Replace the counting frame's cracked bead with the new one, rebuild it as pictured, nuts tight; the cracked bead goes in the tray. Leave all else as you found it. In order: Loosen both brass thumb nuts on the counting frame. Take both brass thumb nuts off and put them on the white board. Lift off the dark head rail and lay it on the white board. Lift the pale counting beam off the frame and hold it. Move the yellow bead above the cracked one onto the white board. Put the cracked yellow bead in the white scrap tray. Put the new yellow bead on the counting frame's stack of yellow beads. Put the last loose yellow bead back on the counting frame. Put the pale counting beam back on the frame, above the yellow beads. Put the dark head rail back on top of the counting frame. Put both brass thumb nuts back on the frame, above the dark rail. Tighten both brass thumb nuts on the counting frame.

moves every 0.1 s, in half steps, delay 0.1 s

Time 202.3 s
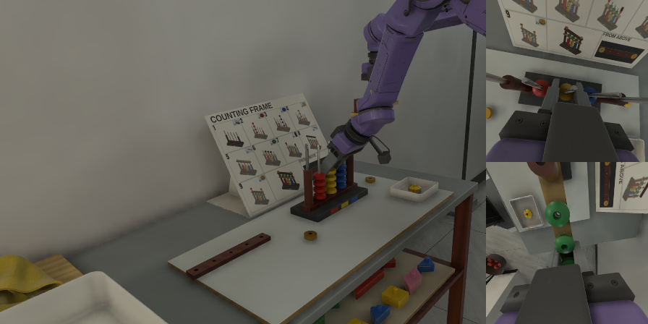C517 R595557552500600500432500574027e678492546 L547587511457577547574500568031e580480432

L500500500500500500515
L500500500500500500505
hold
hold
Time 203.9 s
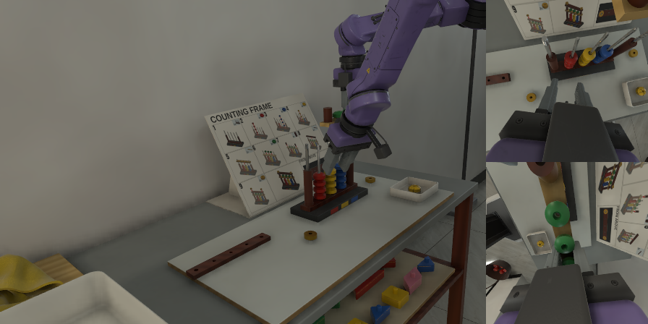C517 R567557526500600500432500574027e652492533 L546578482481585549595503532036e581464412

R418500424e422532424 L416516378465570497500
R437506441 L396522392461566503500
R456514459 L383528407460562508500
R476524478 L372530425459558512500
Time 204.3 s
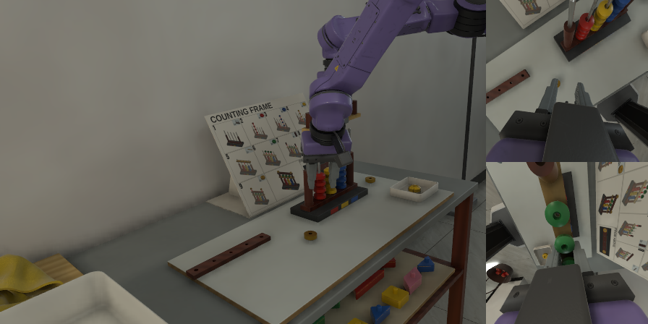C517 R555557515500600500432500574027e640496521 L533580464498593537600504496036e580465412

R489532490 L365532438461556516500
R494526496 L360534447461556516500e448584549
R497516499 L357534450462554518500
L356534453462554518500
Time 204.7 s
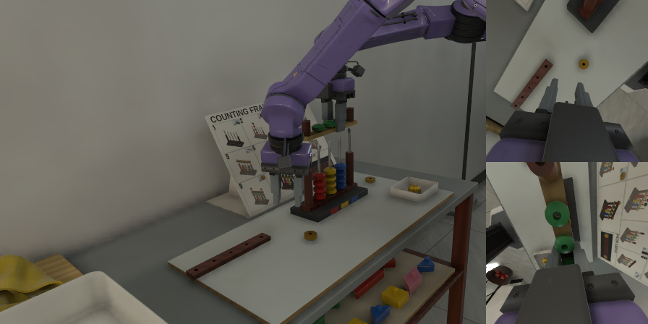C517 R553561513499600500432499574027e637500518 L512585454500598518593506465036e573475418

L357534455464554517500
L357534455464554517500
R502500499499500498500 L362532457466552516500
R500500500 L383532462470544516500
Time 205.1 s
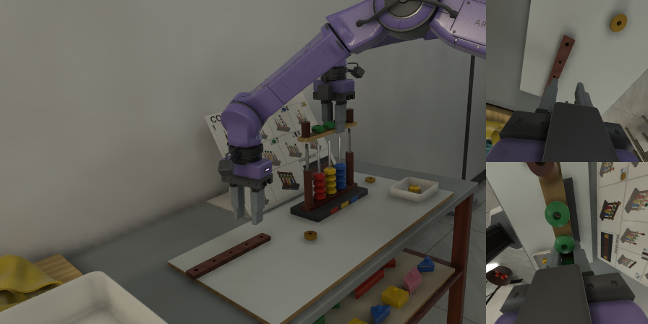C517 R553562513499600500432499574027e637500518 L491590448494600500579504439036e563491422

L409534472477534513500
L443540483485520509500
L469544490
L488536497497504504500
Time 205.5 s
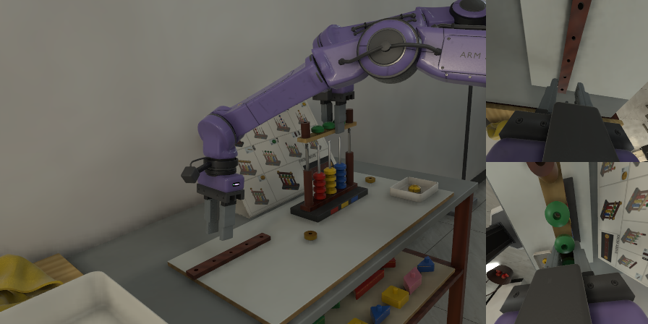C517 R552562513500600500432500574027e636500517 L477596443488599489567500426036e557508421

L495524498
L498512501
hold
hold
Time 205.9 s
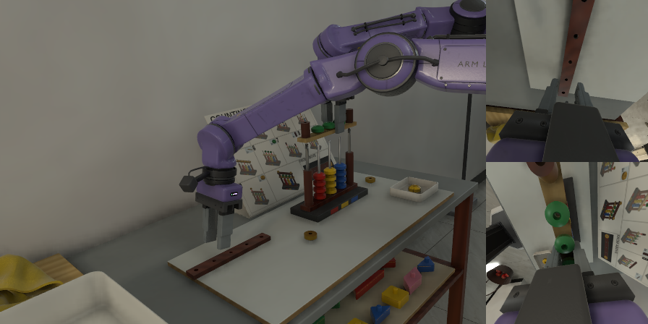C517 R552562513500600500432500574027e636500517 L476600443487598488566500425036e556514421

hold
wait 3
R502504499
R503510501
R503518501
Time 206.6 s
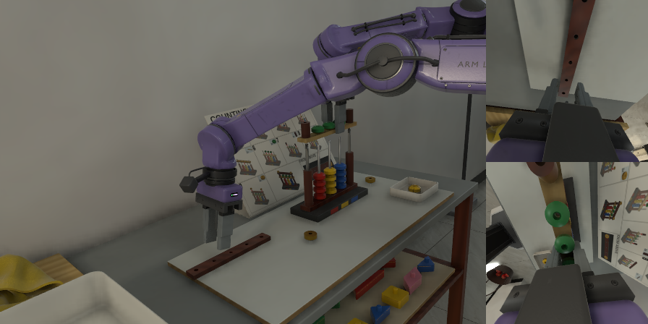C517 R553562513500600500432500574027e636500517 L476600443487598489566500425036e556514421

R501522502
R500526500501498502500
R500526500
R502520499
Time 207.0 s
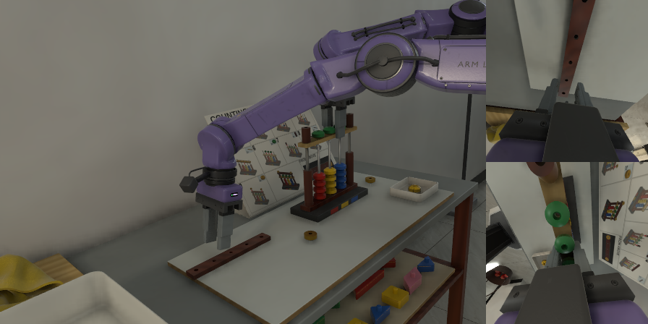C517 R553566513500600500432500573027e636501518 L476600443487598489566500425036e556514421

R502510499500500500500
R500504500
hold
R500500500
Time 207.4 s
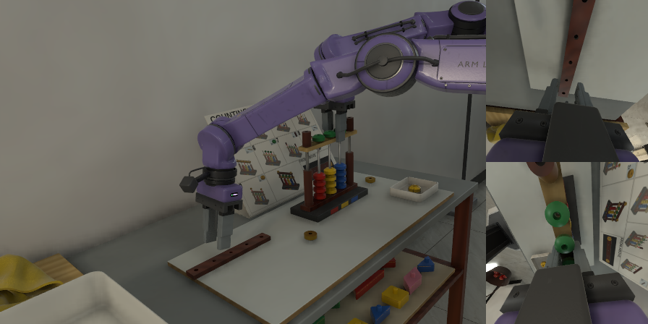C517 R553568513500600500432500573027e636502518 L476600443487598489566500425036e556514421

hold
R500502500 L500500500500500500510
R500516500 L500512500
R500536500 L500524500
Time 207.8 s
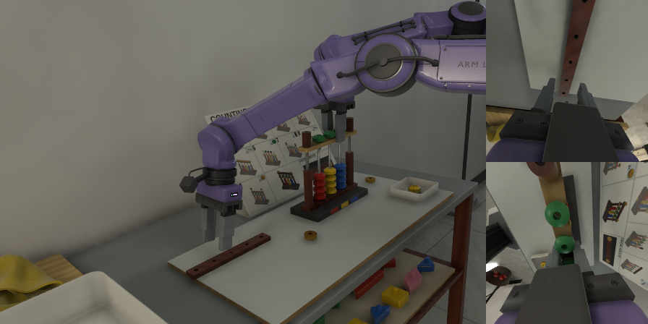C517 R553568513500600500432500573027e636502518 L476600443487598489566500425046e556514421

R500552500 L502538499
R500560500 L500542500
R500556500e495528504 L502544499
R502548499e494528505 L500538500
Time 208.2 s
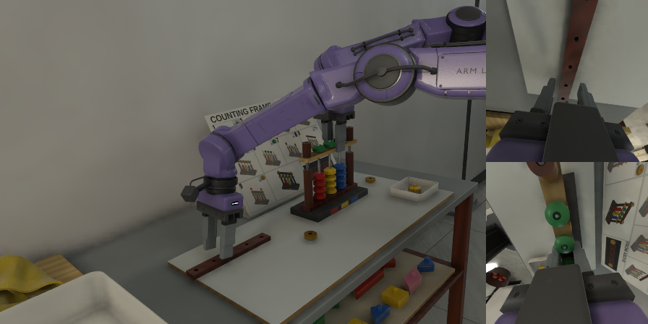C517 R553576513500600500432500573027e635505518 L476606443487598488566500425046e555518421

R502530499 L502528499
R500516500
hold
hold
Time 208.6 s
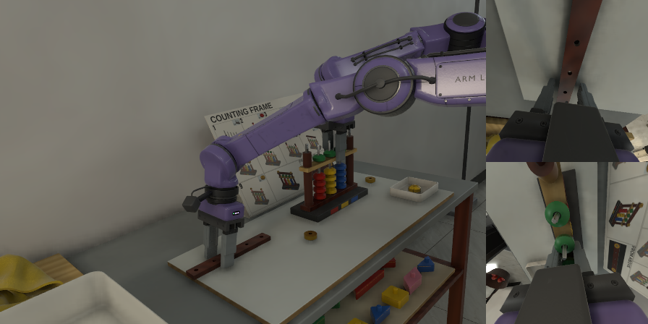C517 R553581513500600500432500573027e635508519 L476610443487598488566500425046e555522421

hold
R500502500500500500519 L500500500500500500460
L500500500500500500460
L500500500500500500469
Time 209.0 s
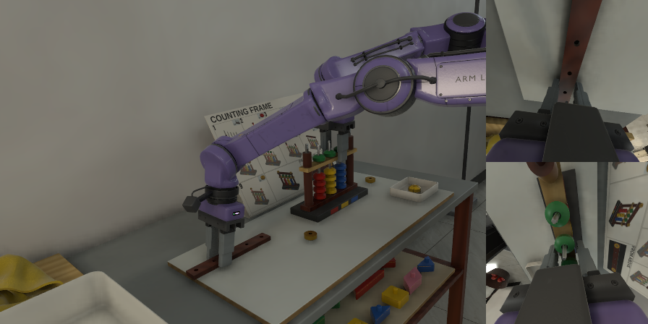C517 R553581513500600500432500573046e635509519 L476610443487598489566500425027e555522421

hold
R502486499 L500484500
R502462499 L500456500
R502434499 L499420503
R502412499 L501386502
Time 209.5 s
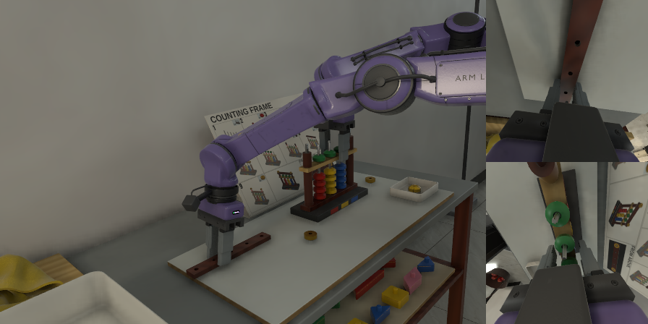C517 R553580513500600500432500573046e635508519 L476608443487598489566500425027e555521421

R505408502 L503364501
R511416508 L502354499e520406500
R527436525500496500500 L502352499
R551462547500492500500e550468554 L502352499
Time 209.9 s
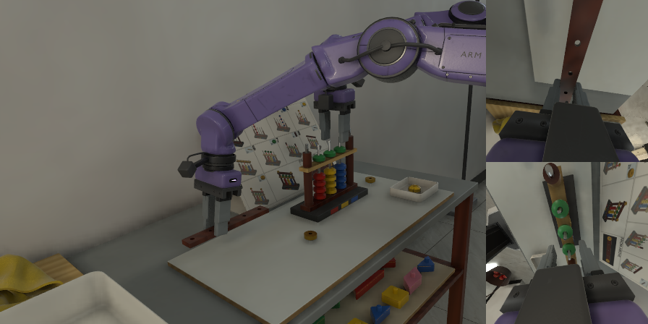C517 R553566513500600500432500573046e637501518 L476590443486598489566501425027e557506421

R574480569500490500500e572470577 L510354506
R594492586500488500500e586476590 L520360515
R605498596499486498500 L540380534
R609500601499484498500 L561408555
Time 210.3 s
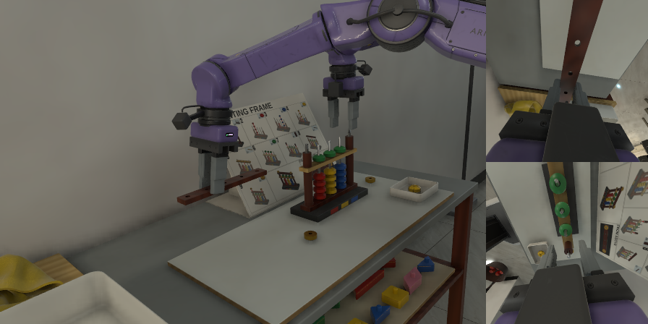C517 R562561522499600500429499570046e646496528 L477568444487598489566500425027e561494420

R607510596499482498500 L583442574
R596526587499480498500e592510565 L599470588
R578548572499474498500e572530554 L607486596499498498500
R555572551499466498500 L610496598
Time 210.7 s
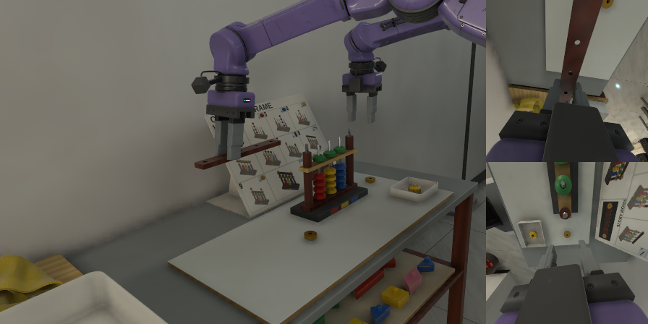C517 R578562537499600500423499563046e662494540 L487556453486598489566501425027e569484424

R532594531502456499500 L609500599
R516610515502452499500 L610502598
R507620506502450499500 L610500596
R503626501500448500500e487570510 L610500598e546486523
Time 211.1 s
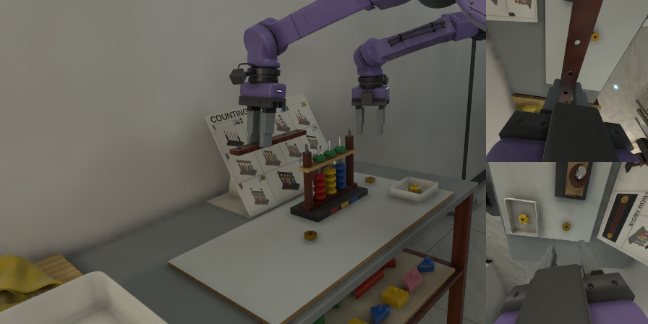C517 R585575543500600500411500546046e667501546 L504555469487598488567500425027e580479431

R502620499500452500500e486570509 L611500600500498500500e530488512
R500610500501456502500e487566506 L611500600e518492505
R499582498501468502500e490550502 L610500598e510498506
R499550498501480502500 L610500598e504508509
